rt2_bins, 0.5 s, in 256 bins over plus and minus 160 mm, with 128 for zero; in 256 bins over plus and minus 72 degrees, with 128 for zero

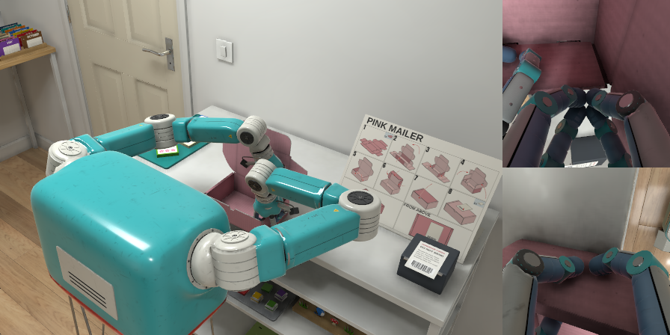R 430 -103 32, 31 3 -95, -71 66 -22, 12, tips 0 -12 119, 13 0 118, 0 14 118, -13 0 118. L 490 -90 99, 17 -40 -90, 68 71 -18, 4, tips 0 9 124, 9 0 123, 0 -9 124, -9 0 123. Base. Camera -483 -709 968, 66 50 -56, 61 -80 1

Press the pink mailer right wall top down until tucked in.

0 128 128 128 128 128 128 255 128 128 128 128 128 129 128 128 129 127 128 129 126 129 124 127 128 124 251 128 128 128 128 128 128 128 128 128 128 128 128 128 128 128
